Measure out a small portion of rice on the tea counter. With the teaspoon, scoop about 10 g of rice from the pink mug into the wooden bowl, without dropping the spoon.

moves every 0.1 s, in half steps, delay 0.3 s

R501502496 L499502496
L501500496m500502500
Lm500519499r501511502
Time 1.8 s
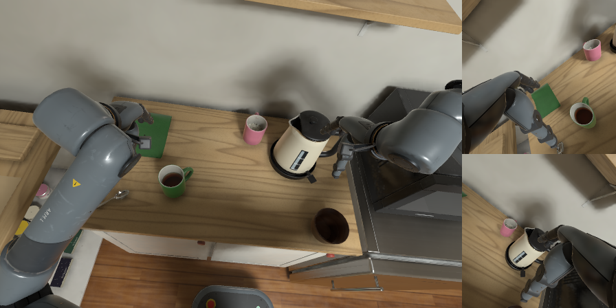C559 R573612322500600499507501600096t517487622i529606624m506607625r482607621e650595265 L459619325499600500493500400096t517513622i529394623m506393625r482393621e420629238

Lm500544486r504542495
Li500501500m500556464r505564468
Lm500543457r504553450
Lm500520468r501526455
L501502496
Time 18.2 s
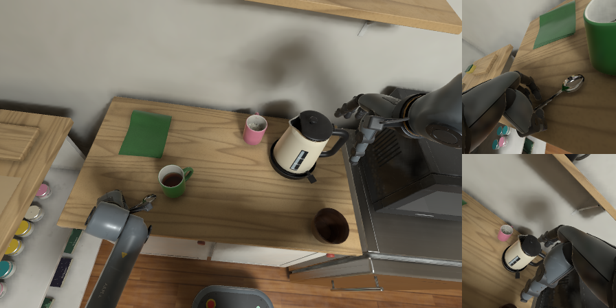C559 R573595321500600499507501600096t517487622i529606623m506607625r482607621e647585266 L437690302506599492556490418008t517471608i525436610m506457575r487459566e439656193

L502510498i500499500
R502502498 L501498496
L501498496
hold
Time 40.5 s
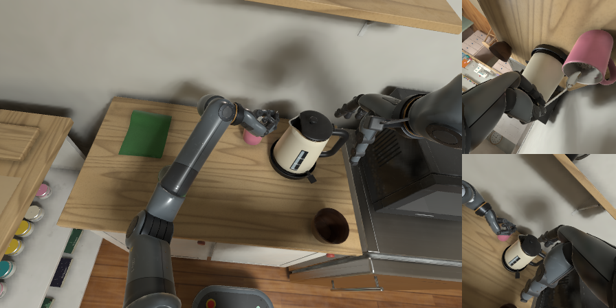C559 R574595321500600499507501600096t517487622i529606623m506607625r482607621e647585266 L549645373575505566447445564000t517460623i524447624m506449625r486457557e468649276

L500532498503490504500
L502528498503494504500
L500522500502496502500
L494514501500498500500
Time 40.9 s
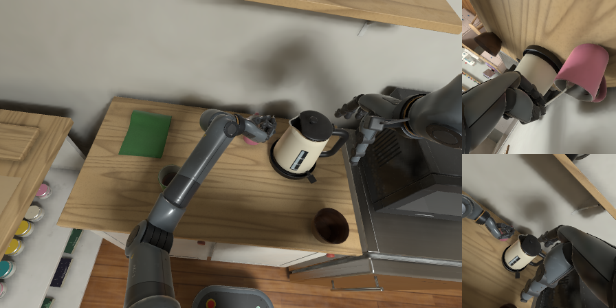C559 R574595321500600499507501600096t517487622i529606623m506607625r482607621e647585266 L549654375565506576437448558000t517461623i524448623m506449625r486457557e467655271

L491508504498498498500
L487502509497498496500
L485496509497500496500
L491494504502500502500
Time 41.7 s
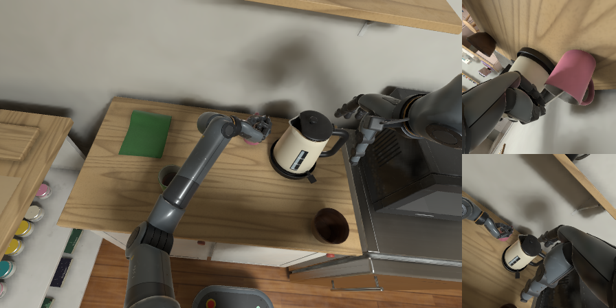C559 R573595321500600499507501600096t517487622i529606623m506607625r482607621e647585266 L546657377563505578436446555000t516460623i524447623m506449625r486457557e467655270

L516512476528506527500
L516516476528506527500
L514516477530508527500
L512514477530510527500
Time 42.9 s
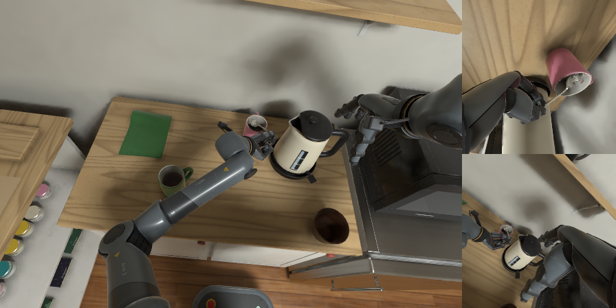C559 R573595321500600499507501600096t517487622i529606623m506607625r482607621e647585266 L552664366577498564488402512000t517460623i524448623m506449625r486457557e455651268

L498512490532506518500e497476517
L498510492530504517500e503486514
L501506494526502517500e509494513
L501506496521502512500
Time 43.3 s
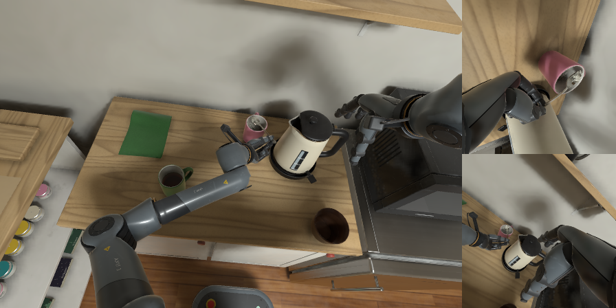C559 R573595321500600499507501600096t517487622i529606623m506607625r482607621e647585266 L552667363582495557504401486000t517460623i524448623m506449625r486457557e447642270

L501504496514500507500e512500510
L499502496507500505500
hold
hold
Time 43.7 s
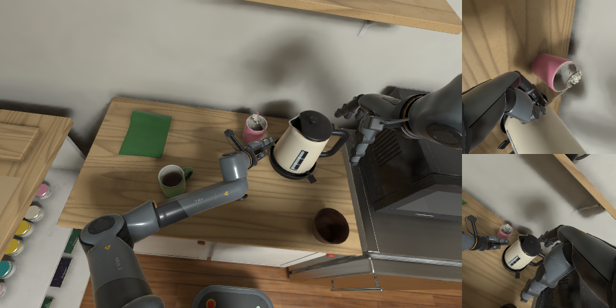C559 R574595321500600499507501600096t517487622i529606623m506607625r482607621e647585266 L552668363583495555514406470000t517460623i524448623m506449625r486457557e447643269

L501502496
hold
L501502496
L502500491502500500500
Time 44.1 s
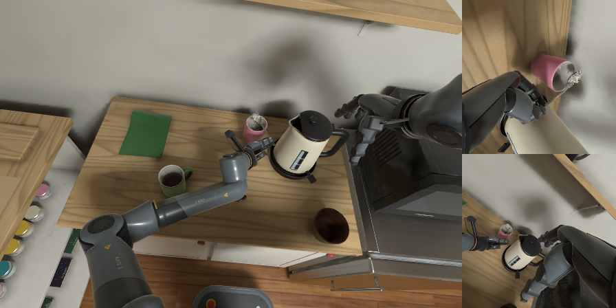C559 R573595321500600499507501600096t517487622i529606623m506607625r482607621e647585266 L552667363584495555514406469000t517460623i524448623m506449625r486457557e447642270

L505492485e508492511
L507486474502500500500e501482514
L510482457504502501500e493474514
L506484438504506501500e483474505
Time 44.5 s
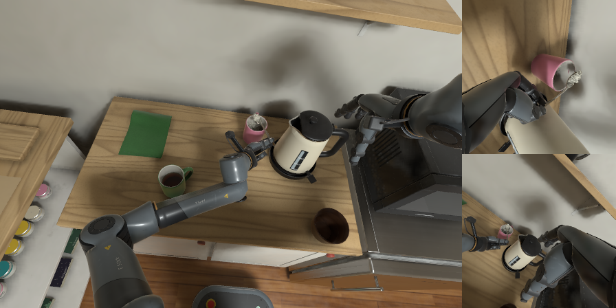C559 R574595322500600499507501600096t517487622i529606623m506607625r482607621e647585266 L552667362584494555514406469000t517460623i524448623m506449625r486457557e447643269

L501488420502510500500
L496494407500514498500
L493498402500516500500
L492500398500516500500
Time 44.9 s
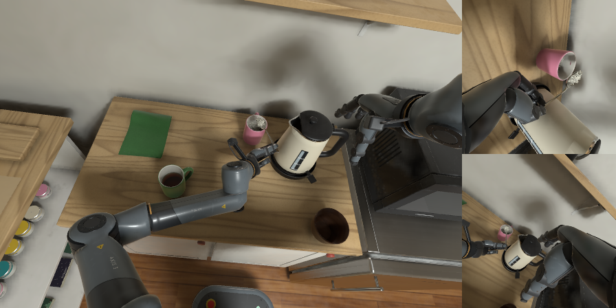C559 R574595322500600499507501600096t517487622i529606623m506607625r482607621e647585266 L553663349586493551513407466000t517460623i524448623m506449625r486457557e441638267

L492502400500516500500
L494504399500516500500e473492465
L497504403500518498500e476484472
L508502407500518498500e482474491
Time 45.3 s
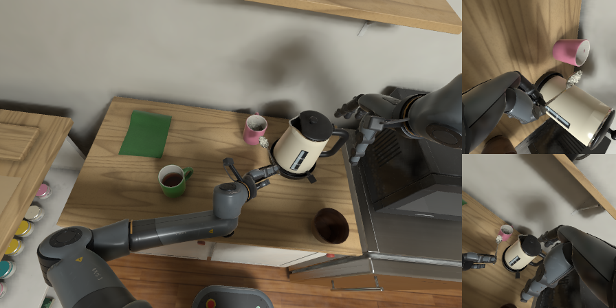C559 R573595321500600499507501600096t517487622i529606623m506607625r482607621e647585266 L551662328591493542509407465000t517460623i524448623m506449625r486457557e432635258

L522504416500520500500e496476513
L538504425500522500500e510486529
L552506433500522500500e523492544
L559506437500522502500e534494557
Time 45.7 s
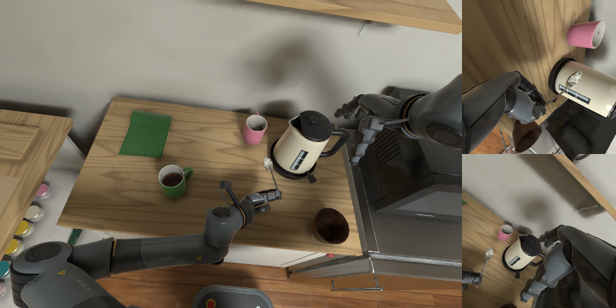C559 R573595321500600499507501600096t517487622i529606623m506607625r482607621e647585266 L553662308595493529504406465000t517460623i524448623m506449625r486457557e427631253

L561506439500522502500e538498560
L562504441500522500500e543494563
L562504443500522500500e547492562
L560506445500522502500t503472487e550498555
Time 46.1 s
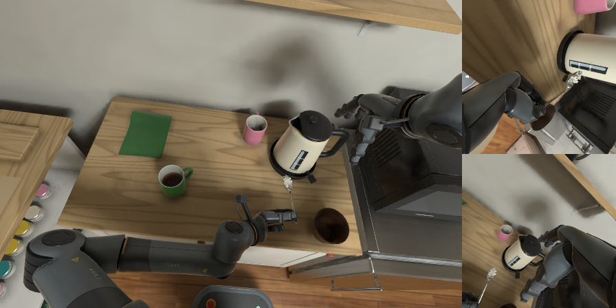C559 R574595321500600499507501600096t517487622i529606623m506607625r482607621e647585266 L564663295599493516499407464000t517460623i524448623m506449625r486457557e430631258

L562506443500522502500e553500553
L560504445500522500500e558486558
L557504450500520500500e558480556
L547504458500516502500e549484543
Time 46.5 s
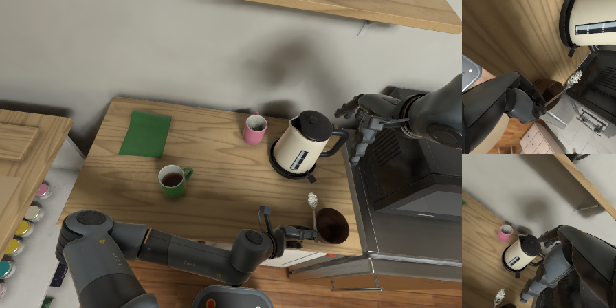C559 R573595321500600499507501600096t517487622i529606623m506607625r482607621e647585266 L579663281600493498493407465000t517460623i524448623m506449625r486457557e443634271

L535504469500512502500e536488529
L522502479500508500500e522488520
L510502488500504500500e511490512
hold
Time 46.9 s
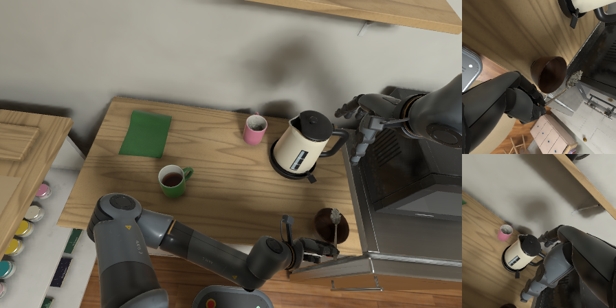C559 R574595322500600499507501600096t517487622i529606623m506607625r482607621e647585266 L589664272599493486489407466000t517460623i524448623m506449625r486457557e453633280

hold
hold
hold
hold
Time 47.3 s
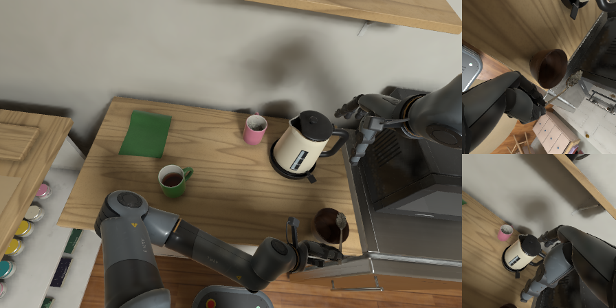C559 R574595321500600499507501600096t517487622i529606623m506607625r482607621e647585266 L591664271598493484488406467000t517460623i524448623m506449625r486457557e455633281

L499496494488500502500
L496486493475500507500
L497478495461500510500
L499472494449502512500
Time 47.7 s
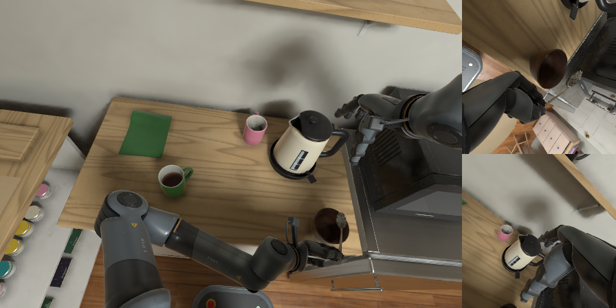C559 R573595321500600499507501600096t517487622i529606623m506607625r482607621e647585266 L590663271598493484489405470000t517460623i524448623m506449625r486457557e455632281

L502470498444502515500
L502472502444502515500
L504476501450502514500
L507484503458502512500
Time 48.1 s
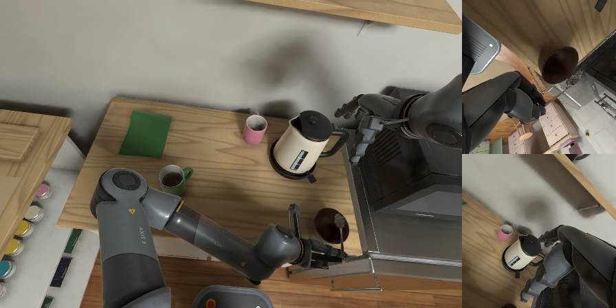C559 R573595321500600499507501600096t517487622i529606623m506607625r482607621e647585266 L590658270599496485496400500000t517460623i524448623m506449625r486457557e456619287

L506486511463500509500
L505486517467498509500
L506486521461498510500
L508488529446500515500
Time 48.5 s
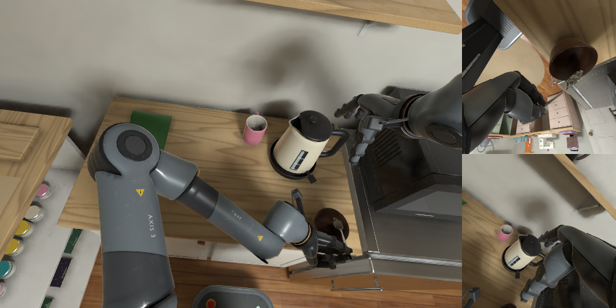C559 R573595322500600499507501600096t517487622i529606623m506607625r482607621e647585266 L590653273599500485506408540000t517460623i524448623m506449625r486457557e471578290

L510488539436502517500
L512488542434502517500
L513490546434502517500e535562532
L514492548436502515500e505592548
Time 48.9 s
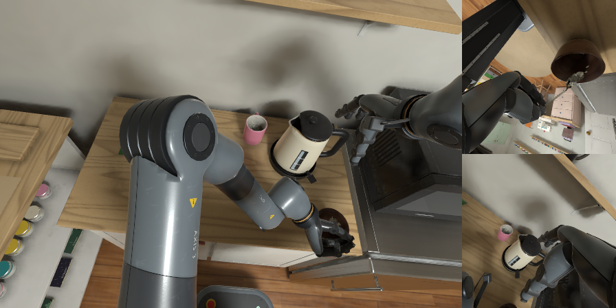C559 R574595321500600499507501600096t517487622i529606623m506607625r482607621e647585266 L592650280599504486513431571000t517461623i524448623m506449625r486457557e492559284

L509496543443500511500e499598545
L506500531457500509500e502584532
L505494515476500505500e498560521
L501482496500500500500e480528510
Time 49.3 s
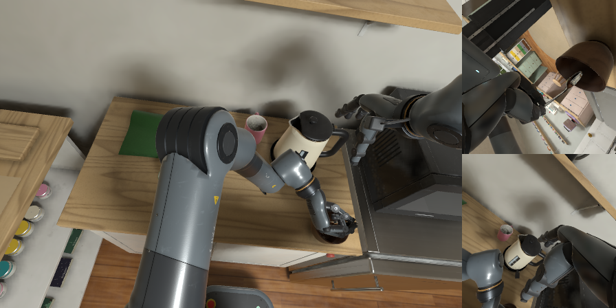C559 R574595322500600499507501600096t517487622i529606623m506607625r482607621e647585266 L595648290598508482520469593000t517461623i524448623m506449625r486457557e495568288

L494466479521498494500e463492499
L485450464539496490500e454456485
L473446467545496489500e448444476
L459454480543494489500e441452471
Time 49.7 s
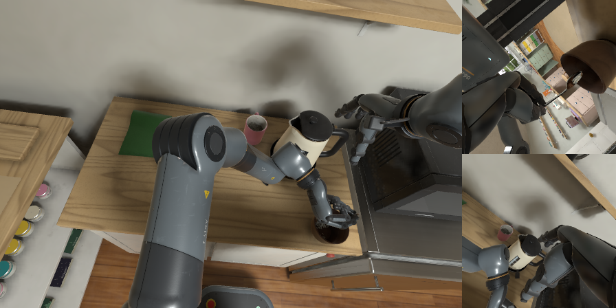C559 R574595322500600499507501600096t517487622i529606623m506607625r482607621e647585266 L595645292598509481521480596000t517461623i524448623m506449625r486457557e492577292

L444470505533490493500e437468472
L429486532522486498500
L420494550512484500500e425512484
L416498558508482498500e416536488
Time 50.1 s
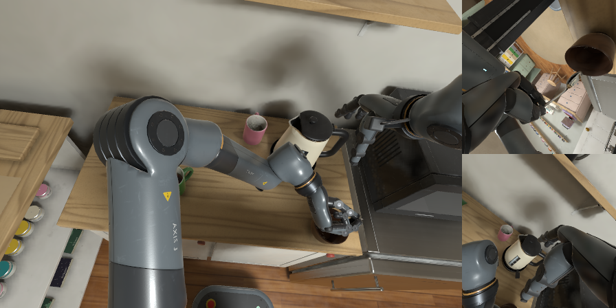C559 R574595321500600499507501600096t517487622i529606623m506607625r482607621e647585266 L586634289599506489513448584000t517461623i524448623m506449625r486457557e474562284

L412502560506480499500e420544485
L414504560506480501500e431542481
L416502559506480501500e443536479
L416502561506480501500e451536479
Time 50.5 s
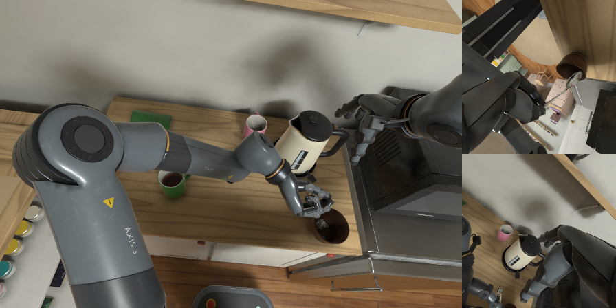C559 R574595322500600499507501600096t517487622i529606623m506607625r482607621e647585266 L570633300600506502502442581000t517461623i524448623m506449625r486457557e459564280

L421502563504480501500e464528485
L425502566504480501500e476526491
L443502571504482499500e491528506
L466502576502482500500
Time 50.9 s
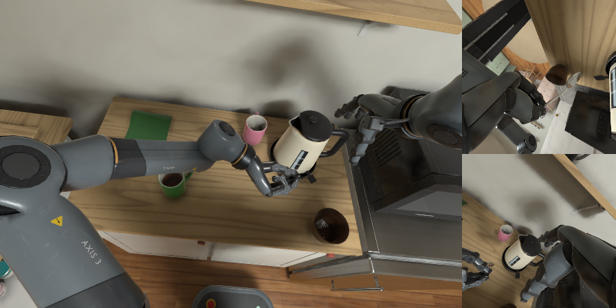C559 R574595321500600499507501600096t517487622i529606623m506607625r482607621e647585266 L550633317598506519488438577000t517461623i524448623m506449625r486457557e439573270

L490504584502480500500
L510504590500480500500
L520504590498480500500
L524504589498480498500e563520561
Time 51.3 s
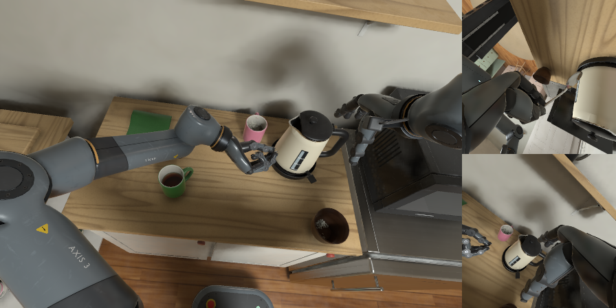C559 R573595321500600499507501600096t517487622i529606623m506607625r482607621e647585266 L541633332595505531479436574000t517461623i524448623m506449625r486457557e437576269

L524504589500480498500
L525504583500480500500
L520504569500484500500
L514502548500488500500
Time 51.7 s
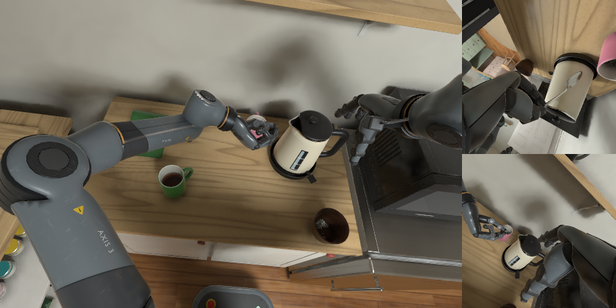C559 R574595321500600499507501600096t517487622i529606623m506607625r482607621e647585266 L545635356589505546467437571000t517461623i524448623m506449625r486457557e447580280

L509500527500492500500
L504500507
L501502496500498500500
hold
